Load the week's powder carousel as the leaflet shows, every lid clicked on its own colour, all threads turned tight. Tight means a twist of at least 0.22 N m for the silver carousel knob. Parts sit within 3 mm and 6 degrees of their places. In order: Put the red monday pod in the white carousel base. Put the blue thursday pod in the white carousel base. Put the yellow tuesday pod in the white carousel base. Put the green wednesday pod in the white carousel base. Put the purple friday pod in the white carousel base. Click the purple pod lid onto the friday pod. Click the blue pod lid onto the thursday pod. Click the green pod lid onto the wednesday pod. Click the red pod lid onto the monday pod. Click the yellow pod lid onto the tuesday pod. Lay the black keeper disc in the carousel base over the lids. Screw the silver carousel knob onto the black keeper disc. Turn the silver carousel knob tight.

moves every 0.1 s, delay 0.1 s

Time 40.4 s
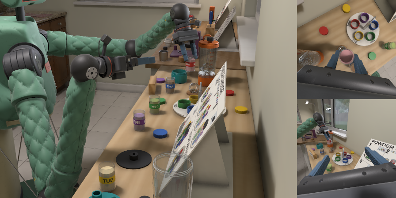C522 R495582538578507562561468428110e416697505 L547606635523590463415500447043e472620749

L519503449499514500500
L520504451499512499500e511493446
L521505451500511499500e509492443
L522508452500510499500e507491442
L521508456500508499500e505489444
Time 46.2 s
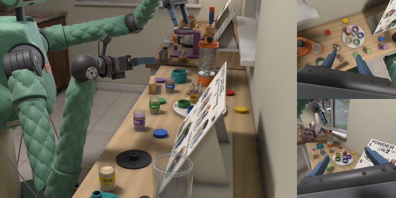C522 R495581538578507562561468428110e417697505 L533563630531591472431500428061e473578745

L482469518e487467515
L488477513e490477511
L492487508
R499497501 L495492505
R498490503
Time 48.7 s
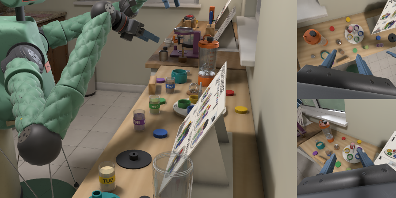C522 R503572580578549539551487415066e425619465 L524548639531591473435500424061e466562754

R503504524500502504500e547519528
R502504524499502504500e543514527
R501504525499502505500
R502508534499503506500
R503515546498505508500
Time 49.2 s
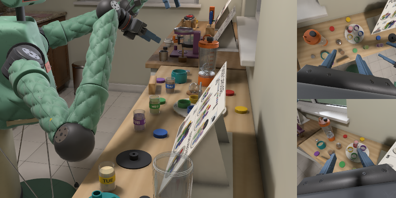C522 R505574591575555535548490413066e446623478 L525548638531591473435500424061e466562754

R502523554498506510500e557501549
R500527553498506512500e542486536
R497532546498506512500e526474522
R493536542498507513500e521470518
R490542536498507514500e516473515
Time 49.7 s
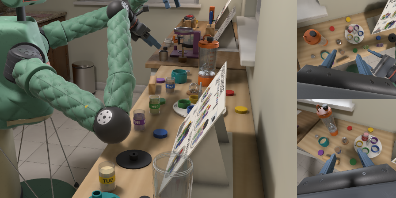C522 R506587616567569526541495409066e471618498 L525549639531591473435500424061e466562753

R490545532497508515500e515477513
R495541524498507514500e512487515
R501531519498506513500e511493513
R510522515499505511500e509494511
R518514515499505509500e512498516
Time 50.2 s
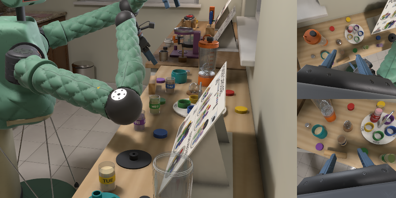C522 R504608630551585514529499404066e479607506 L525549639531591473435500424061e466562753

R522511515499504508500e513505518
R524508514499503506500e512506518
R529508516499503505500
R532511517499503504500
R527512515
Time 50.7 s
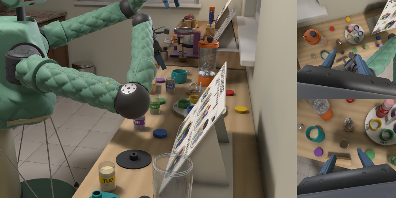C522 R516615637540591509522500403066e485606515 L525548639531591473435500424061e466562753

R518512510500500501500
R507510504
R501507501
R499504500
R499501501
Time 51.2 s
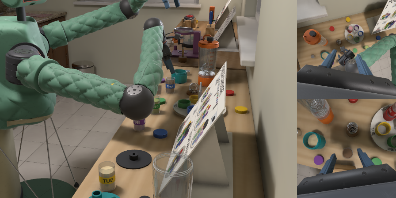C522 R524621642538592509521500402066e487610520 L524548638531591473435500424061e466562753

hold
hold
hold
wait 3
R498497501
R497497502
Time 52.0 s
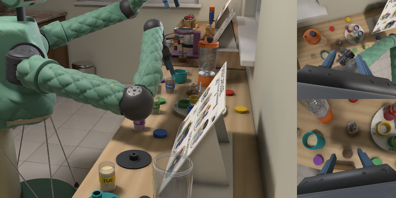C522 R524622642538592509521500402066e487610520 L525548638531591473435500424061e466562753

hold
hold
hold
R499508500
R499517501
R499524501500501499500
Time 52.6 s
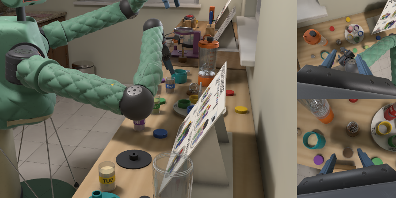C522 R524622642538592509521500402066e487610520 L525548639531591473435500424061e466562753

R499522501
R499518501
R499512501500500500460
R499507501500500500460
R499503501500500500460
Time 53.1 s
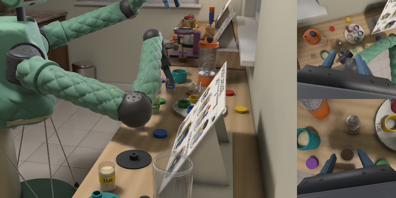C522 R524633642539592508520500402063e486616518 L525548638531591473435500424061e466562753

R499501501500500500460
R499501501500500500490
R499501501500500500490
R499501501500500501490
hold
hold
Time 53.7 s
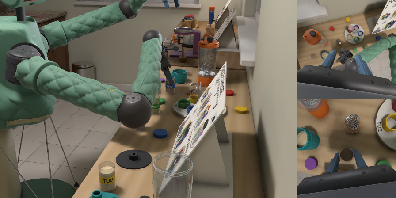C522 R524634642539592508520500402043e486616518 L524548638531591473435500424061e466562753

hold
hold
R500493497
R502485491
R506477478 L498498501
R508473467500501500500e485487475
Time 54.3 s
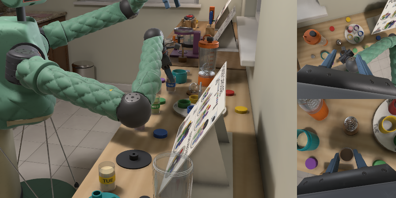C522 R526629638538592508520500402043e484614515 L525548639531591473435500424061e466562753

R511471457500503499500
R512472454500504499500
R512475453499503500500
R513476453499503500500
R513478452500504500500
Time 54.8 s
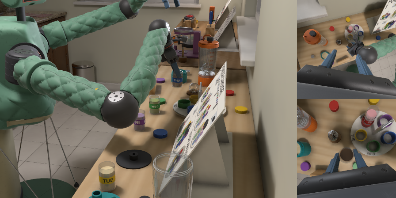C522 R532618617539592507516500401043e475609502 L524548638531591473435500424061e466562753

R514478451500504500500
R513480452500504500500
R514482451e477493478
R513488450499503499500e474495476
R513494452499503499500
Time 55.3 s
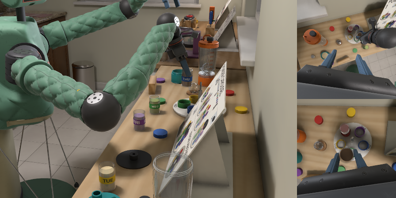C522 R540608589539592504510500400043e460604486 L524548638531591473435500424061e466562754

R511503458500503500500
R509512468500502500500
R505520481
R502525489
R500521497
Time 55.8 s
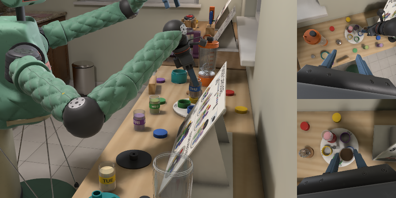C522 R545616574540592503507500400043e451606479 L525548639531591473435500424061e466562754

R499514499
R498507501
R498504501
R499502501
hold
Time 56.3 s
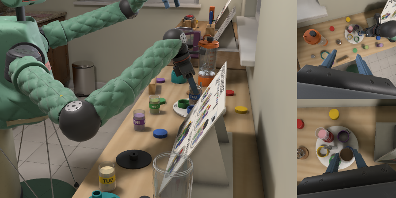C522 R545621574540592503507500400043e449607478 L524548639531591473435500424061e466562754

R499499501
hold
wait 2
R499503500
R500509500
R500514500
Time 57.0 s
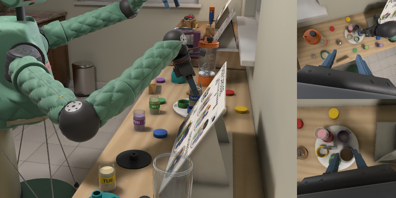C522 R545624574540592503507500400043e449608477 L524548639531591473435500424061e466562754

R499515501
R498514501
R498511501
R499505501
hold
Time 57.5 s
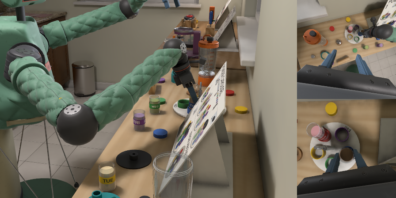C522 R545630574540592503507500400043e447609477 L524548639531591473435500424061e466562754

hold
R499499500500500500515
hold
hold
hold
hold
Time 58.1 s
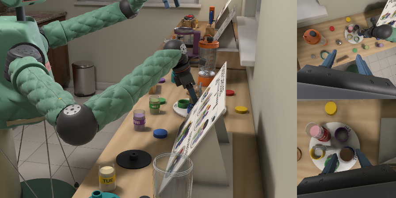C522 R545631574540592503507500400058e447610477 L525548638531591473435500424061e466562754

hold
R499489501
R498480500
R495473495500502500500e503492502
R491473488500504500508
R484479477500506500500
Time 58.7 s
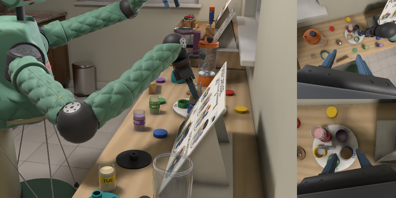C522 R544623572540592502505500400058e448608477 L525548639531591473435500424061e466562754

R479488467500507500500
R474492459500508500500
R472494454500509500500
R470494452500511500500
R470495452500512500500
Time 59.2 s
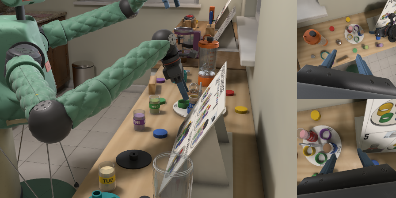C522 R533619553540592497491500400066e431603467 L524548638531591473435500424061e466561754

R470495453500512500500
R470495453500512500500
R470495452500513501500e455492487
R470495452500513501500e457492489
R469495451499514500500e455492491
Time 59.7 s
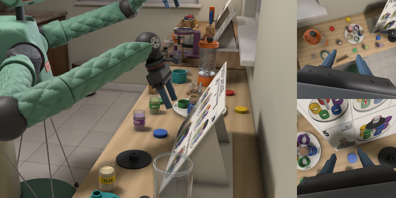C522 R519617528538592489470501405066e406596457 L524548639531591473435500424061e466562754

R469494451499514500500e454491492
R469495452500513500500e456491495
R470494453500513500500
R470495453500513500500
R470495453500513501500
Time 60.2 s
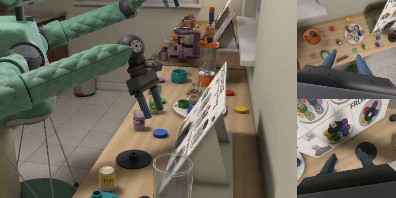C522 R502615500534592479446501416066e375590453 L524548639531591473435500424061e466562754

R469495452499513500500
R470495453499512500500
R470495453500512500500e464495503
R470494452500512500500
R469494453500511500500
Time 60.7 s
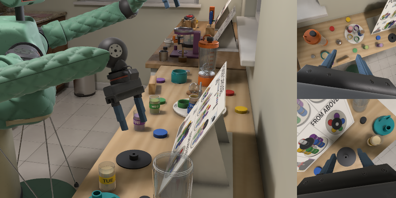C522 R489613478529592473431501428066e357586454 L524548639531591473435500424061e466562754

R469495454499510500500
R471496457499509500500e475496506
R474498460500507500500e478500505
R481505471500504500500
R487513480
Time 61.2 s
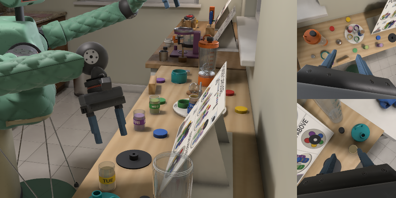C522 R476613455524592469420501439066e340584457 L524548639531591473435500424061e466562754

R493516491
R496515496
R498511500
R499507501500501500500
R499502501
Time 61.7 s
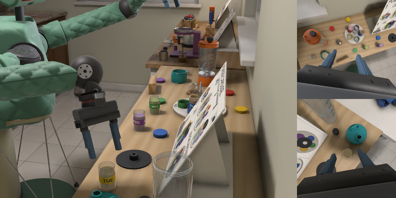C522 R473621451524592468420500440066e334584458 L525548639531591473435500424061e466562754

R499500501
hold
hold
hold
R499508501
R499517501e504505498
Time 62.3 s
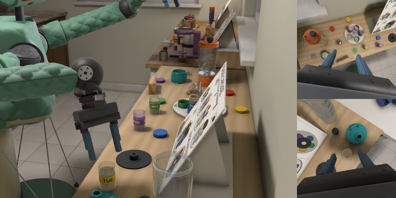C522 R473621451524592468419500441066e334584458 L524548638531591473435500424061e466562754

R499523501
R500521501500499500500
R499518501
R499512501500500500460
R499506501499500500460
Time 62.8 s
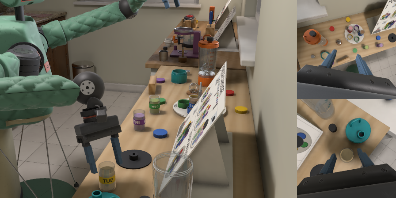C522 R474632451524592468420500440066e334584458 L525548638531591473435500424061e466562754

R499503501499500500460
R499500501500500499460
R499500501501500499490
R499500501501500500490
R499501501500500500490
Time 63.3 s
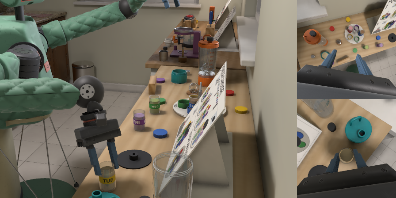C522 R473634451524592468420500440043e334584458 L524548639531591473435500424061e466562754

R499500501500500500500
hold
hold
hold
R500493505
R503485512
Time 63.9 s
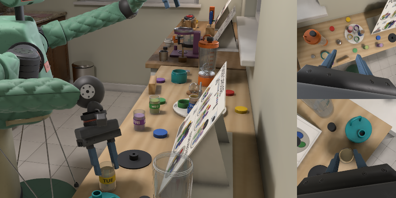C522 R473634451524592468420500440043e334584458 L524548639531591473435500424061e466562754

R509478526500497500500e519503495
R514477538500494500500e523506493
R517480547500493500500e530507492
R519483551500492500500
R520486553500491500500
